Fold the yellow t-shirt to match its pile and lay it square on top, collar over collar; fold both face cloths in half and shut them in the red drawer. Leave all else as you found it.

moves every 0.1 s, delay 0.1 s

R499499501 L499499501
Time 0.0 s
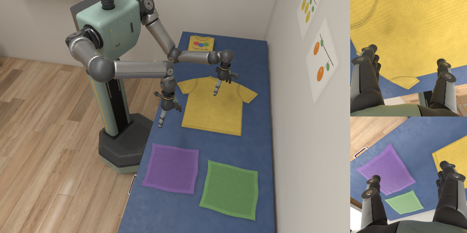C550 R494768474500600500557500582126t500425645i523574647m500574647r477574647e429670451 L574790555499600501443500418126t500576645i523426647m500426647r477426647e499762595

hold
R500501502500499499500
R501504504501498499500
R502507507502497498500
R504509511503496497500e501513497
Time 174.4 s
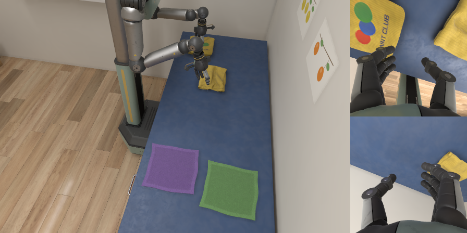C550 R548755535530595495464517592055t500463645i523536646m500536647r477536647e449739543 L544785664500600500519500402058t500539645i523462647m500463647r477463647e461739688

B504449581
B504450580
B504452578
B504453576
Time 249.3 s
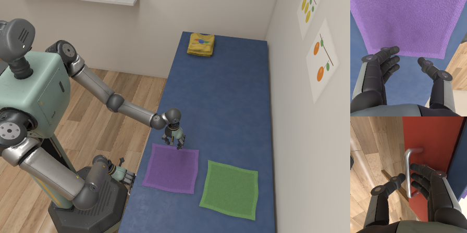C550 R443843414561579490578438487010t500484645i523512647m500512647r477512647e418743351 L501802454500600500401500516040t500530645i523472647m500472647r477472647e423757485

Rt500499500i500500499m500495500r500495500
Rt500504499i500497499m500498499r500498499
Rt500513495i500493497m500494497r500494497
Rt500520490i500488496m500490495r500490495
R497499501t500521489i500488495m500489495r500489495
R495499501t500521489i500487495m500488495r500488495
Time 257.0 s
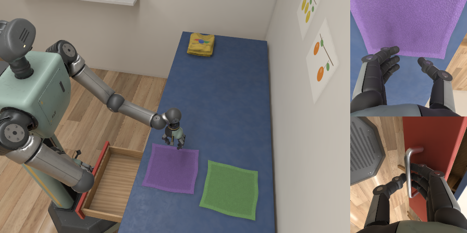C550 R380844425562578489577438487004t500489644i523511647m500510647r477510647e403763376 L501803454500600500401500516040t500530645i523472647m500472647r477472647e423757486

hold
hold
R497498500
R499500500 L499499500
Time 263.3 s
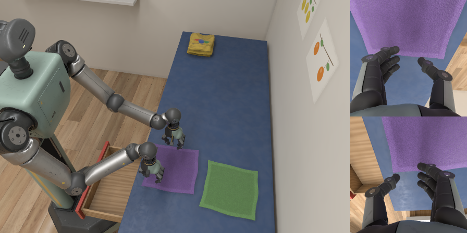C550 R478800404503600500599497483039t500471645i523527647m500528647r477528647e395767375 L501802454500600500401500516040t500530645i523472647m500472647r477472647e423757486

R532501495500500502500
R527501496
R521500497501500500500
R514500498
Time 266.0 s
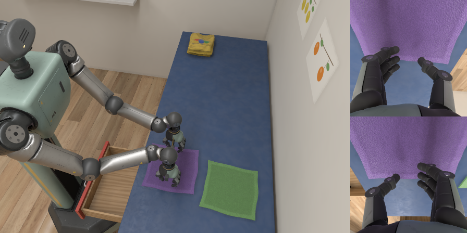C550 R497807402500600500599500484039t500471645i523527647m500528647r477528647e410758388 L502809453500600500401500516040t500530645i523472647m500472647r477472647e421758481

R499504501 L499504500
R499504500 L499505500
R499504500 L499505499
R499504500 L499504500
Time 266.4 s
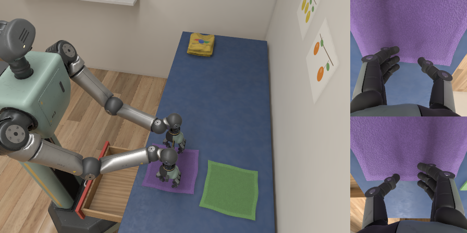C550 R497809402500600500599500484039t500471645i523527647m500528647r477528647e410758389 L502811453500600500401500516040t500530645i523472647m500472647r477472647e421758480

R499505500 L499504500
R498505500 L499505501
R498504500 L499505501
R499504500 L499504500
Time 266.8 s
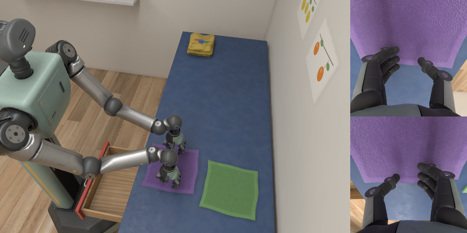C550 R497812402500600500599500484039t500471645i523527647m500528647r477528647e409758390 L502814453500600500401500516040t500530645i523472647m500472647r477472647e420758479

R499504500 L499504500
R499504500 L499505500
R499504500 L499505500
R499504500 L499505500
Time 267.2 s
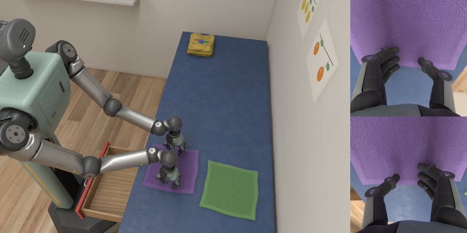C550 R497814402500600500599500484039t500471645i523527647m500528647r477528647e409758390 L502816453500600500401500516040t500530645i523472647m500472647r477472647e420758478

R498504500 L498504500
hold
hold
R499499500r500500499
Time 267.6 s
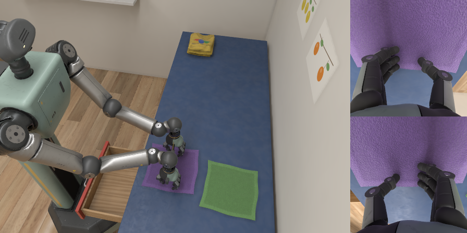C550 R497815402500600500599500484039t500471645i523528647m500528647r477528647e409758391 L502818452500600500401500516040t500530645i523472647m500472647r477472647e419758477

Ri500500499m500500499
hold
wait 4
R498501500 L499500501
L499501501
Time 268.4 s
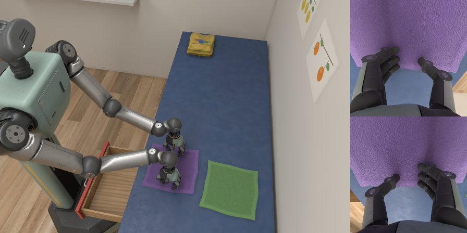C550 R497815402500600500599500484039t500471645i523528646m500528646r477528646e409758391 L502818452500600500401500516040t500530645i523472647m500472647r477472647e419758477

Ri500500501m500500501 L499502500
R499501500r500500501 L499502500
L499502500
R499502500 Lr500500499
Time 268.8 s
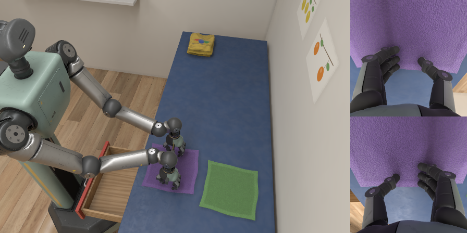C550 R497816402500600500599500484039t500471645i523528647m500528647r477528646e409758391 L502819453500600500401500516040t500530645i523472647m500472647r477472647e419758477

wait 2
Lt500499499
Rt500501500i500499500m500499500r500499500 Lt500497500i500502500m500502500r500502501
R498501500t500505499i500497499m500497499r500497499 Lt500495498i500503499r500501500
Rt500509498i500495499m500495499r500496499 Lt500491498i500505499m500505499r500503500
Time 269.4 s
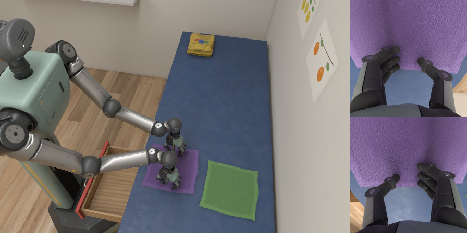C550 R497816402501600500599499484038t500471645i523527647m500527647r477527647e409758391 L502819453500600500401500516038t500529645i523473647m500473647r477473646e419758477

Rt500509498i500495499m500495499r500495499 Lt500488497i500507499m500507499r500505499
R498501500t500510497i500494499m500494499r500494499 Lt500489497i500506499m500507498r500506499
Rt500508498i500494499m500494499r500494499 Lt500491498i500506499m500506499r500506499
R499501500t500505499r500496500 L498502500
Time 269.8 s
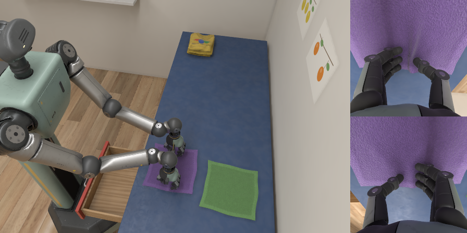C550 R497816402500600500599500484023t500481642i523521645m500522645r477521645e409758391 L502819453500600500401500516020t500518642i523479646m500480645r477477645e419758477

R499501500t500501500i500498500m500498500 Lt500500501i500502500r500502500
Rt500498502i500499501 Lt500502502m500501501r500501501
R498502500t500497502i500500501m500500501r500500501 Lt500503502i500500501m500500501r500500501
Rt500497502m500501501 Lt500503502
Lt500503501
Rt500498501i500501501r500501501 Lr500500501
Rt500497501m500501501 Lt500503501i500499501m500499501
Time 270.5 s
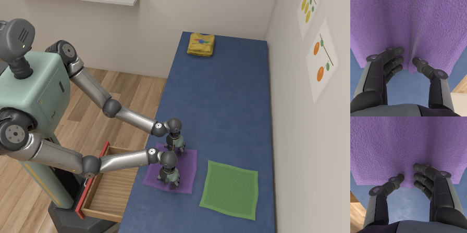C550 R497816402500600500599500484020t500481644i523519646m500519646r477519646e409758391 L502819452500600500401500516019t500518644i523481646m500482646r477480646e419758477

Rt500499501i500502501m500502501 Li500500501r500501501
Rt500503499i500499500m500500501r500499500 Lt500500501r500499500
R499502500t500506499i500498500m500499500r500498500 Lt500496499i500502500m500502500r500501500
Rt500505499
Rt500507498i500497499m500497499r500497499 Lt500493498i500504499m500504499r500503500
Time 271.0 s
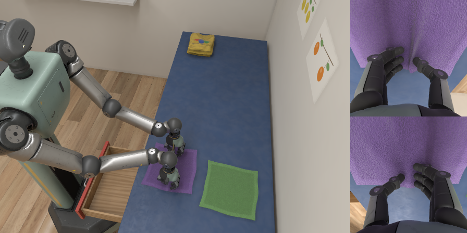C550 R497816402500600500599500484018t500483644i523518646m500519646r477518646e409758391 L502819452500600500401500516018t500518644i523482646m500482646r477480646e419758476

Rt500508497i500495499m500495499r500495499 L497501501t500491497i500505498m500505498r500505499
Rt500509497i500495499m500495499r500495499 L497501501t500491497i500505498m500505498r500505499
Ri500495499m500496499r500495499 Lt500493497i500505499m500505499r500505499
Rt500505498i500496499m500496499 L499501500
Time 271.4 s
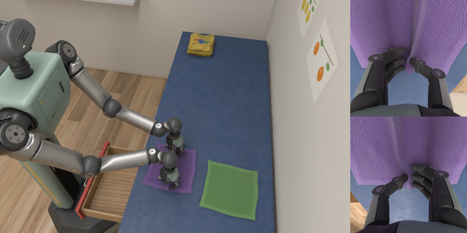C550 R497816402500600500599500484005t500491641i523514645m500514645r477514645e409758391 L502819453500600500401500516006t500510642i523486645m500486645r477484645e419758477

Rt500504499i500496500r500497500 Lt500496499m500503500r500503500
Rr500497500 L498501500t500496499i500503500m500503500r500503500
R498502499t500504499m500496500 Lm500503499
Ri500498500r500497500 L498502501t500495499i500503499m500504499r500503500
hold
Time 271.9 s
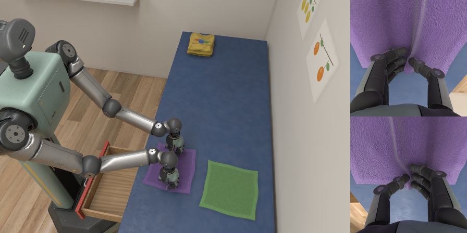C550 R497816402500600500599500484003t500493642i523510645m500513645r477510645e409758391 L502819453500600500401500516003t500508641i523489645m500487645r477487645e419758477

Rt500505498i500497499m500495499 Li500503499m500505499
Rt500506498 Lt500495498r500503500
Rr500498499 Lt500494498i500502500
Rm500495499 Lm500506499
Li500502500r500503499
Rm500494499r500498500 L499501501
Lt500493497m500507498r500503499
Ri500497500
Li500502500
Rt500507497r500498499 Lr500502500
Rr500497499
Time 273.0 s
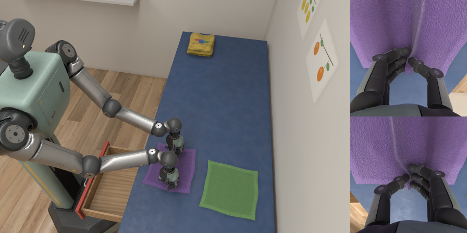C550 R497816402500600500599500484002t500493642i523508645m500513646r477508645e409758391 L502819453500600500401500516003t500508642i523493645m500488646r477490645e419758477

Rm500494498
L498502500r500502499
hold
Rr500498500
R499500500500500500500t500506498m500494499r500499500
R498501500499500500500t500501500i500501500m500497500r500502501
Rt500493502i500506502m500501501r500506502
R497500499499500499500t500490502i500508502m500503501r500508502
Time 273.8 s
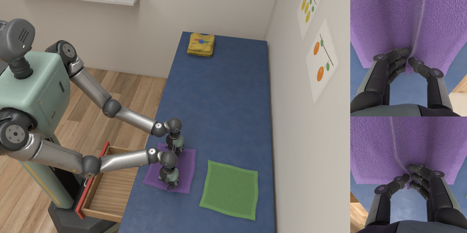C550 R497816402501600500599499484002t500493643i523508645m500513646r477508645e409758391 L502819452500600500401500516002t500508642i523493645m500488646r477491644e419758477

R497499499m500502501
R497499499t500489501i500509501m500505500r500509501
R497498499500500499500t500494501i500505501m500503500r500506501
R496496500t500494500i500508500m500506500r500508500
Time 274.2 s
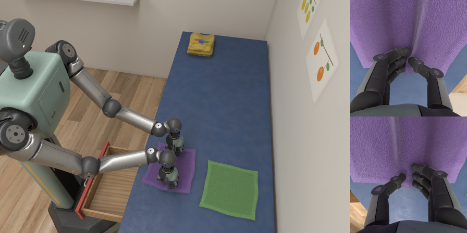C550 R497816402502600499599498484014t500483645i523515647m500515647r477515646e408759390 L502819452500600500401500516002t500508642i523493645m500488646r477491644e419758477

R496496500499500498500t500498500i500505500m500504500r500505500
R497497500t500496500i500505500m500505500r500504500
R497498501500500499500i500501500m500502500r500501500
Rt500495500i500503500m500505500r500503500
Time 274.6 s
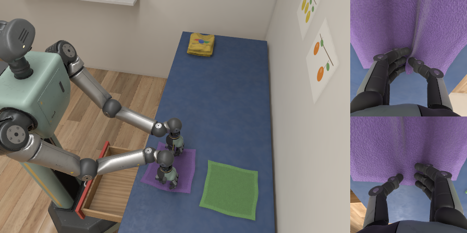C550 R495815402504600498599496484024t500479645i523522647m500521647r477522647e406761389 L502819452500600500401500516002t500508642i523493645m500488646r477491644e419758477

R498500500t500497500i500501500m500503500r500502500
R498501500t500496500i500504500m500504500r500504500
R498501500500500499500t500497500
Ri500502500
